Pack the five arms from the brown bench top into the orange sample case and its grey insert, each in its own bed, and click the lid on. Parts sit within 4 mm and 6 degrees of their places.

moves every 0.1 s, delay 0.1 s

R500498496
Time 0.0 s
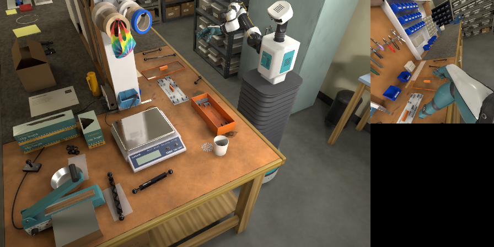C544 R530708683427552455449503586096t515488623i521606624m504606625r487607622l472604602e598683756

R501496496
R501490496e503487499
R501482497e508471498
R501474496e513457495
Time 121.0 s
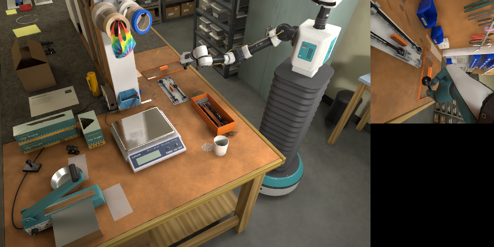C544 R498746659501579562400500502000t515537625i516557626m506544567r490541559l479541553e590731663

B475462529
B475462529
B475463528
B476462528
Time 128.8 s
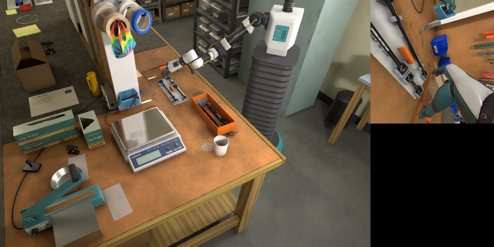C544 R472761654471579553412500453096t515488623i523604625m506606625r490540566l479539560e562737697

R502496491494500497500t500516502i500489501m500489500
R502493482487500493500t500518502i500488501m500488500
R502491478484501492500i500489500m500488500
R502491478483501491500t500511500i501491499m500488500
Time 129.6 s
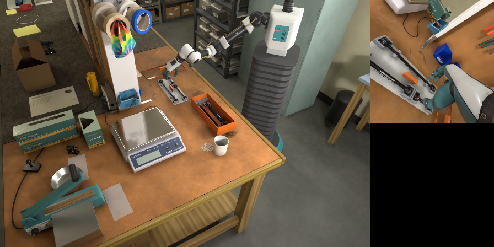C544 R474757637491598518411500454043t515519625i524577626m506578625r490540566l479539560e557731693

R503493478483500491500t500509500i500488500m500488500
R503494480485500492500t500509500m500489500
R502495487490500495500t500504499i500497499m500497499r500500499
Rt500504500i500496500m500496500r500501500
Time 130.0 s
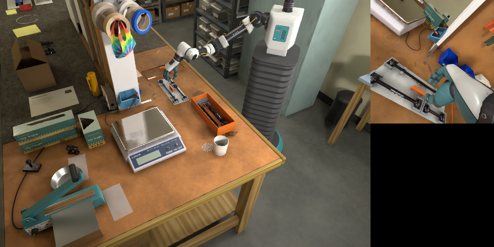C544 R475756629500600501411500454025t515527625i524568625m506567625r490540566l479539560e556728691

Rt501505498i500496499m500497499r500500499
Rt501513497i499493499m500493499r500500497l500500498
Rt500503500i500498500m500499500r500500499l501500500
R502506501t499495501i500502501r500500501l500500501
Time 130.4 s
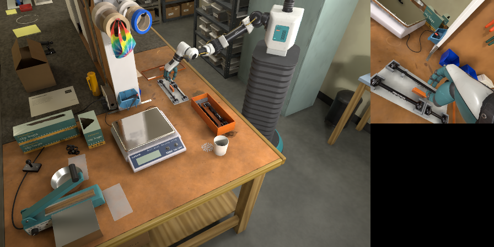C544 R475756629500600500411500454011t516536623i523562625m506562624r490540564l479539558e556728691

R502521500t499493502i500502501l500500501
R502531500i500501500
R502532500
R502526500
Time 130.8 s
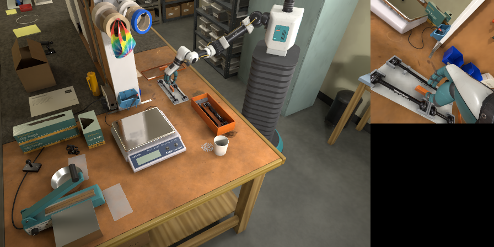C544 R475767629500600500411500454020t515529625i523564625m506564625r490540566l479539560e558732691

R502520501
R502512501
hold
hold
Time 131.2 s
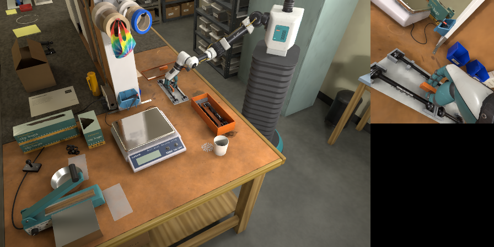C544 R475773629500600500411500454020t515529625i524564625m506564625r490540566l478539560e560734690

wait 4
R502497500
hold
hold
hold
Rt500506500i500496500m500496500
hold
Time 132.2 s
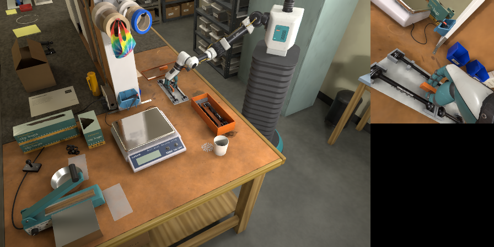C544 R475773629500600500411500454020t515529625i524564625m506564625r490540566l479539560e560734690

Rt500506500i500495500m500495500
Rt500506500i500495500m500495500
Rt500505500i500495500m500495500
Rt501505498i500498499m500499499
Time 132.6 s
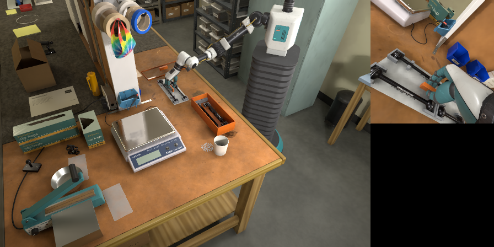C544 R475773629500600500411500454009t515535625i524559626m506559626r490540566l479539560e560734690

Rt502512495i499495498m500496497r500501498l500500498
Rt502519492i498492496m499492495r500500497l501500497
Rt502520492i498491496
Ri498490496m499491496r500500497l501501497
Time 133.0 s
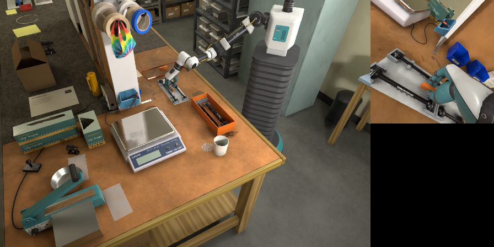C544 R475773629500600500411500454007t515537624i524559625m506559625r490540564l479539557e560734690

Rr500500497
Rl500500498
Rr500500497l500500498
hold
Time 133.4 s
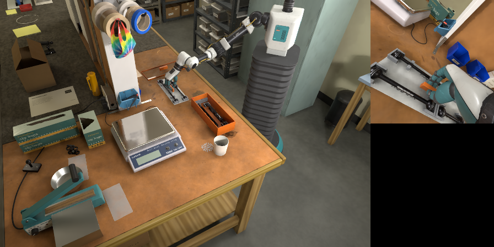C544 R475773629500600500411500454007t515537624i523559625m506559625r490540560l479540554e560734690

R501495501r500501497l500501498
R501492501
R501481501
R502470500r500501498l500501498
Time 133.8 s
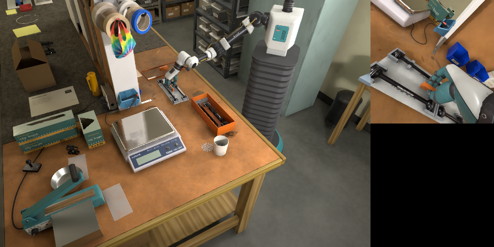C544 R475771629500600500411500454007t515537624i523559625m506559625r490541558l478541552e559733691

R503456499
R506451495
R515457483r499502499
R526471470
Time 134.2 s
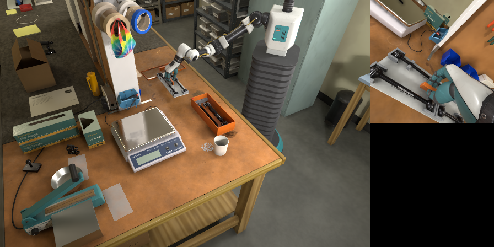C544 R477754626500600500411500454007t515537624i523559625m506559625r490542556l478542551e557729689

R533484460
R534491457
R536494456
R536494458500500501500
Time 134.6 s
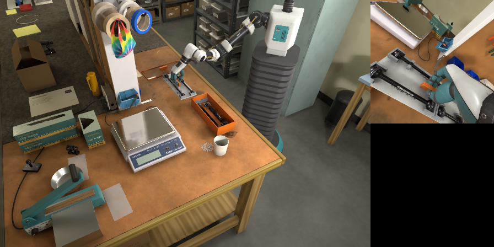C544 R490751609500600500411500454007t515537624i523559625m506559625r490543556l478542551e564733674

R537495459
R538496460500499502500
R540495459499499502500
R541496460499500503500
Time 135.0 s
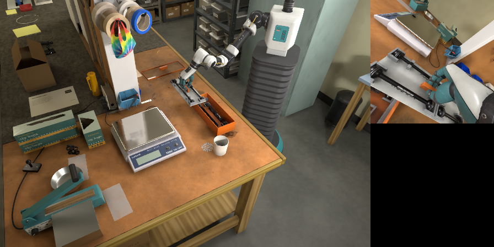C544 R507750590497600499412497454007t515537624i523559625m506559625r490543556l478542551e576736659

R541496462500500503500
R543497462500500503500
R543496462499500504500
R542497464499500504500
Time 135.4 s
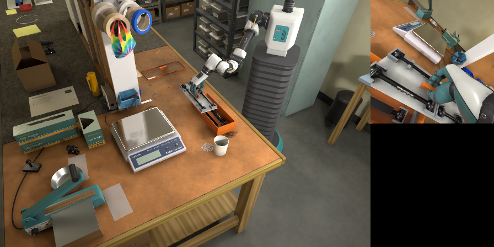C544 R521750576493600499412493454007t515537624i523559625m506559625r490543556l478542551e590736646

R538497468500500504500
R533497473500500504500
R524498481
R515497488
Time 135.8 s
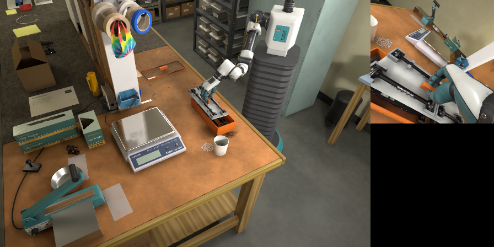C544 R534750564488599499412489454007t515537624i523559625m506559625r490543556l478542551e601734639

R507496495
hold
hold
hold
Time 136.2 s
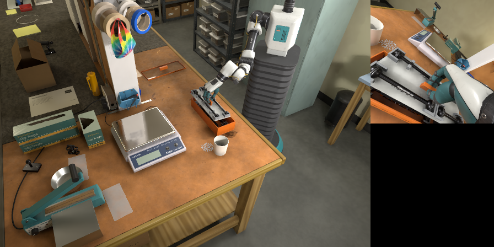C544 R535750563488599499412489454007t515537624i523559625m506559625r490543556l478542551e602733638

hold
R502498501
hold
hold
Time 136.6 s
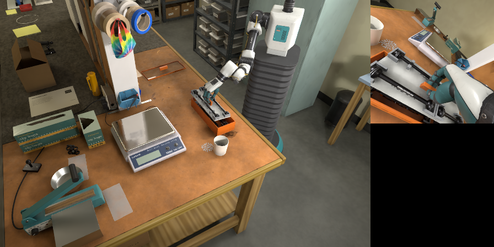C544 R536750563488599499412489454007t515537624i523559625m506559625r490543556l478542551e602734638

hold
R505499496500500501500t501518493m500491496
R508502490501499502500
R510505487
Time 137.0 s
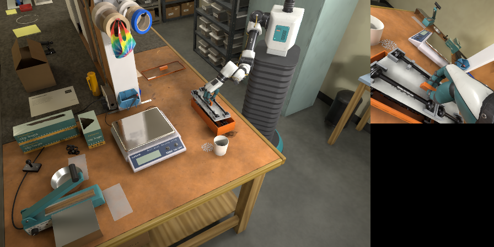C544 R537751561487599499412488453007t514537624i523558625m506559625r490543556l478542551e603733637

R509505489501500501500
R506506494
R503506498
R502504500
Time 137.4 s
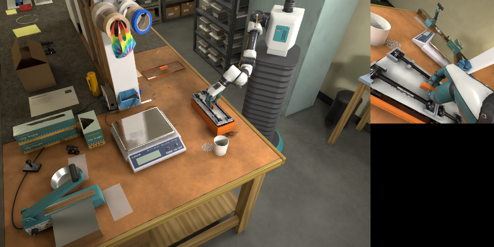C544 R539755558487599501412488453007t514537624i523558625m506559625r490543556l478542551e605732636

R503499498
R504496496
R504497496
R503499499499500500500
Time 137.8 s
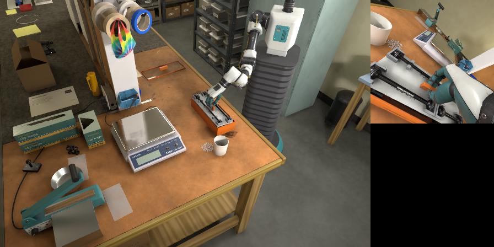C544 R539755556487599500412488453007t514537624i523558625m506559625r490543556l478542551e605731635

R502500501498500499500
R502501502497500499500
R503500503497500499500
R505499504
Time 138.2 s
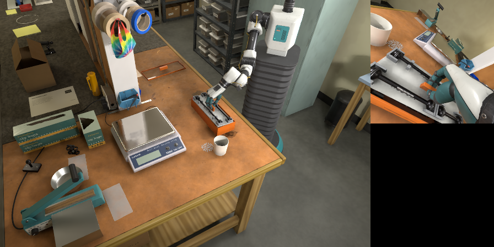C544 R539757557488599497412488454007t514537624i523558625m506559625r490543556l478542551e605733637

R506498504
R507497504
R506497503
R504497502501500499500
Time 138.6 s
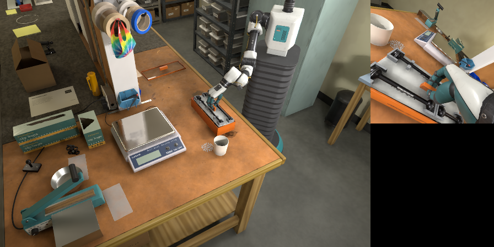C544 R541757558488599496412488454007t514537624i523558625m506559625r490543556l478542551e607735638

R503498501501500498500
R501499501502500496500
R500501500503499495500
R499501500503499494500
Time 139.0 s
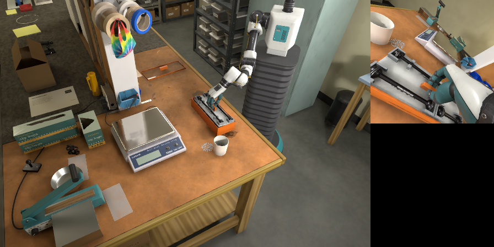C544 R541758558493600499412493453007t514537624i523559625m506559625r490543556l478542551e605733637

R499502500503500494500
R499506500
R500510500
R501513501
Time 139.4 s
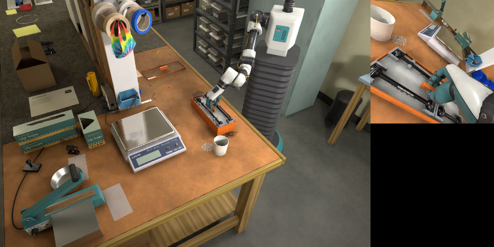C544 R541761558499600502412500453007t514537624i523558625m506559625r490543556l478542551e603731636

R501513501
R501507501
hold
R501498501
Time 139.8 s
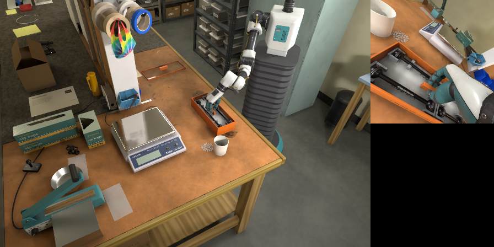C544 R541765558498600502412499453007t514537624i523558625m506559625r490543556l478542551e603732637

hold
Rt503518493
R501499501t501509497i499495498m500495498
Rt499500500i500499500m500499500
Rt500498500i500502500m500502500
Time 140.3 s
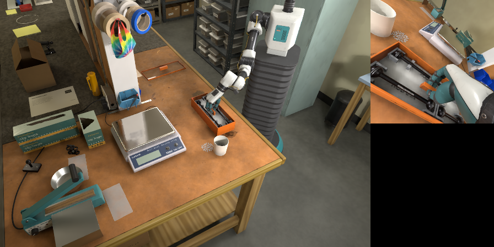C544 R540765558498600502412499453008t515536624i523559625m506559625r490543556l478542551e603732637

Rt500496500i500504500m500504500
hold
hold
Rt500498500r500499501l500499501
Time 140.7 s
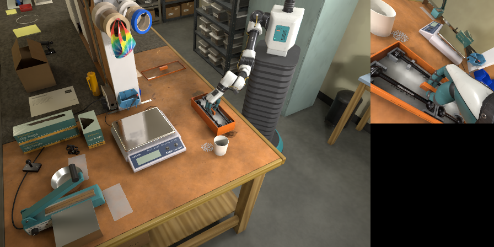C544 R540766558498600502412499453016t515532624i523563625m506563625r490543556l478541551e603732637

hold
Ri500499500
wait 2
R502484500t500494500i500507500m500506500r500500503l501499503
R501469501500499500500m500507500r500499504
R499460504500496501500t500495500l501499506
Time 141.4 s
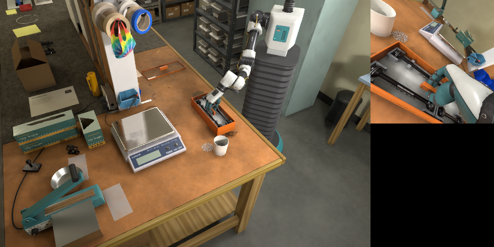C544 R540762558498600502412499453022t515528624i523565625m506566625r490542558l478540553e603731636

R496463510501492502500t500497500r500499506
R493474514501487503500r500499505
R491486517501484503500r500499504l500500502
R490495519501482503500
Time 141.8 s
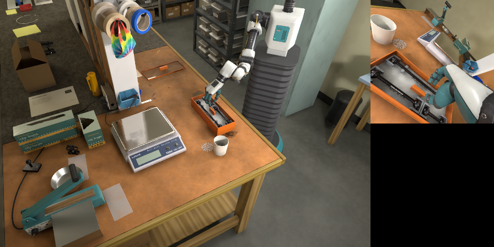C544 R537750563494600502421497439030t514524624i523569625m506569625r490540565l478539558e599733639

R490495518500482503500r500500501
R490495518500482503500
R490495519500482503500
R490495519500482503500
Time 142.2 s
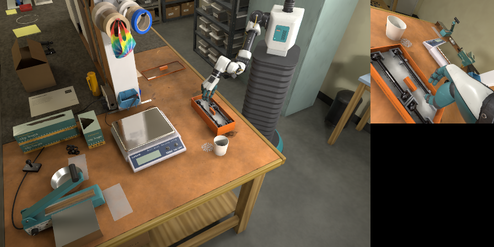C544 R533749569490600501437494423030t514524624i523569625m506569625r490540566l478539559e593738647

R491495518500483503500
R490495519501483504500
R491495519501482504500
R490495519500482503500
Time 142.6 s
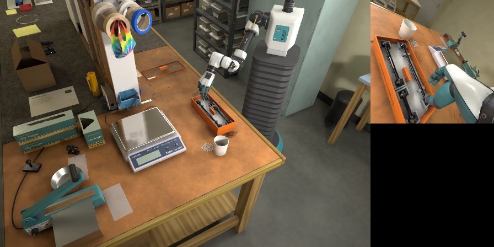C544 R528747576485599498458492410030t514524624i523569625m506570625r490540566l478539559e585740656

R490495518500482503500
R490496518500482503500
R491495517500484503500
R495496512500490502500
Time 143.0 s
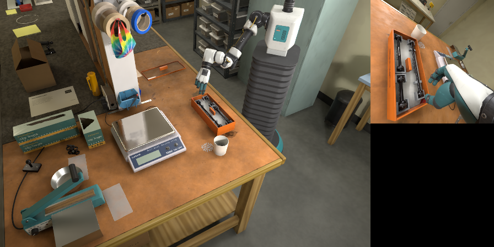C544 R524746583481598494483491402030t514524624i523569625m506570625r490540566l478539559e575740666

hold
R502498500500499500500
hold
hold
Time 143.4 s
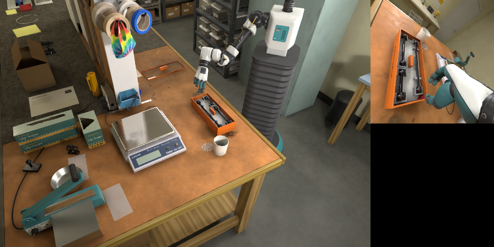C544 R523746585480598493490491401030t514524624i523569625m506570625r490540566l478539559e574740667

B500498497
B500491489
B499480477
B499470465
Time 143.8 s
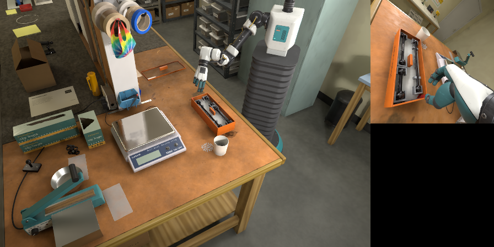C544 R519745589480598494487491401030t514524624i523569625m506570625r490540566l478539559e569739672

B498463455
B497457449
B497454446
B497454445
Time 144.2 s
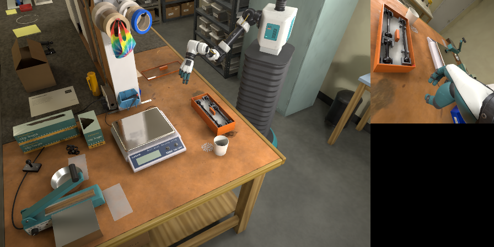C544 R492746618480598496474491404030t514524624i523569625m506570625r490540566l478539559e553740695

B497457447
B498462453
B499468462
B499477473
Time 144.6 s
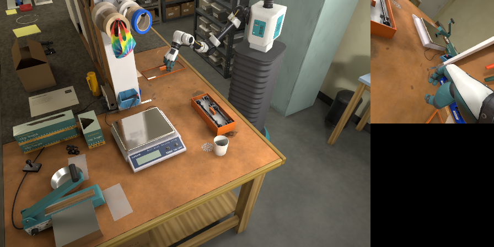C544 R469746653480598499460491409030t514524624i523569625m506570625r490540566l478539559e542740718

B499487484
hold
hold
hold
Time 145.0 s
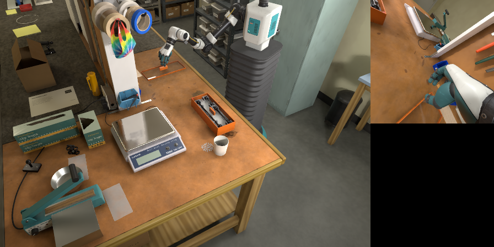C544 R464746663480598500457491410030t514524624i523569625m506570625r490540566l478539559e540740722

hold
hold
hold
hold
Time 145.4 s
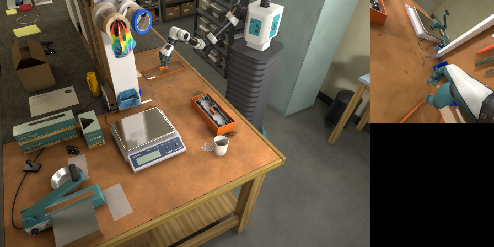C544 R464746663480598500457491410030t514524624i523569625m506570625r490540566l478539559e540740723

hold
hold
hold
R500501509501492502500
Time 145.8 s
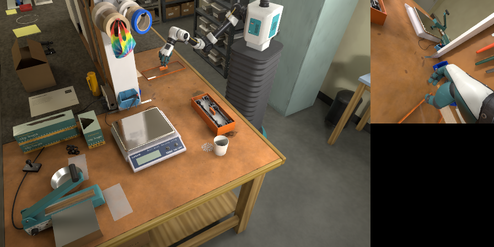C544 R464746662480598500457491410030t514524624i523569625m506570625r490540566l478539559e540740723

R498504519501485503500
R496505525502481503500
R496504524501480503500
R497504522501480503500
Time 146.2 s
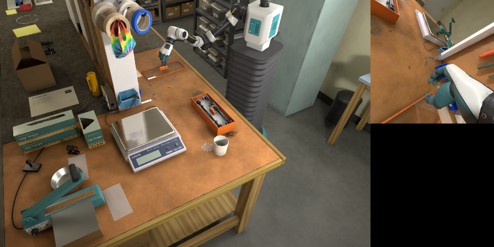C544 R462748670476597498476492403030t514524624i523569625m506570625r490540566l478539559e536737736

R498505522502481504500
R497505522502481504500
R497505523502480503500
R497504523501480503500
